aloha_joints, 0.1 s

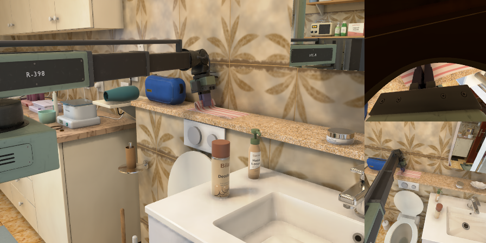R joints -12 211 217 -13 -93 11, 860 131 1041, 0 -24 -97, 1 -97 24, 3. Torso joints 749. Base. Camera -111 -835 1287, 64 73 -23, 75 -66 -1
[-0.212, 0.211, 0.217, -0.233, -1.619, 0.195, 0.03, 0.749, 0.000, 0.000, 0.000]

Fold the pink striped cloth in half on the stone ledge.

[-0.193, 0.209, 0.215, -0.138, -1.597, 0.180, 0.00, 0.748, 0.000, 0.000, 0.000]
